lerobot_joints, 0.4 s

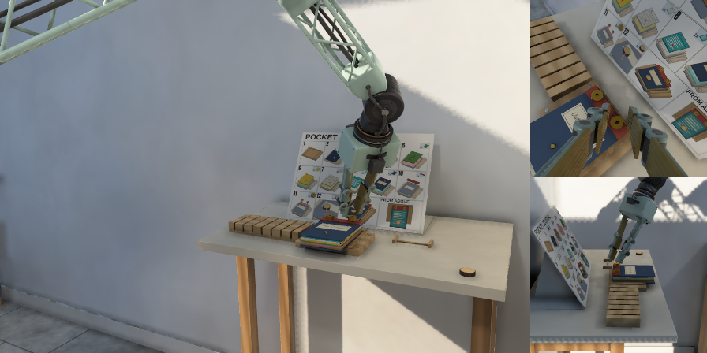R joints 28 59 76 47 43 -110, 1000 -331 100, 41 35 -84, 72 -70 6, 32. Torso joints 157. Base. Camera -139 -732 423, 85 50 -19, 50 -87 -4
{"j1.pos": 28.4, "j2.pos": 58.9, "j3.pos": 75.7, "j4.pos": 47.1, "j5.pos": 43.2, "j6.pos": -109.8, "grip.pos": 18, "t1.pos": 157.5, "forward.pos": 0.0, "left.pos": 0.0, "turn_left.pos": 0.0}

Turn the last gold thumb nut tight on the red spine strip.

{"j1.pos": 24.9, "j2.pos": 62.1, "j3.pos": 62.4, "j4.pos": 22.9, "j5.pos": 55.8, "j6.pos": -122.1, "grip.pos": 18, "t1.pos": 157.5, "forward.pos": -0.1, "left.pos": 0.0, "turn_left.pos": 0.0}
